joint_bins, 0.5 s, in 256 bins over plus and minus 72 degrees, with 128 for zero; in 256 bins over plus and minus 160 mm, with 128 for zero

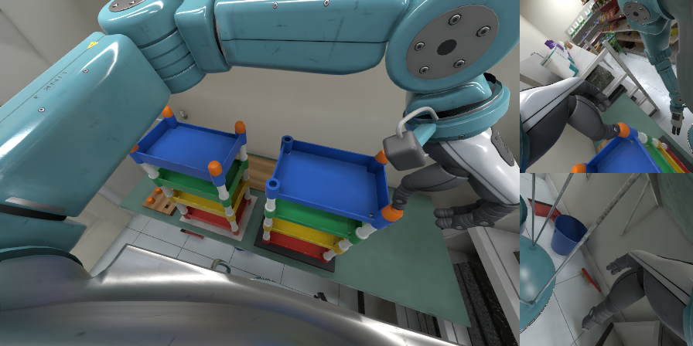R joints -16 29 -53 65 -91 -23 120, 129 -223 600, 4 -4 -100, 92 38 2, 96, tips 15 -12 123, 21 106 124, 4 106 125. L joints 106 -2 -81 99 102 -57 3, 267 -180 1229, 0 -4 -100, 17 98 -4, 38, tips 14 -21 123, 21 -74 125, 4 -74 125. Torso joints 412. Base. Head 14 53. Camera 107 20 1460, 58 15 -80, 25 -97 0

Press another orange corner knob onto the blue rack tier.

127 128 128 129 129 128 127 255 128 128 128 128 128 128 128 128 128 135 130 133 125 138 124 125 109 129 128 129 128 128 128 128 128 128 128 128 128 128 128 128
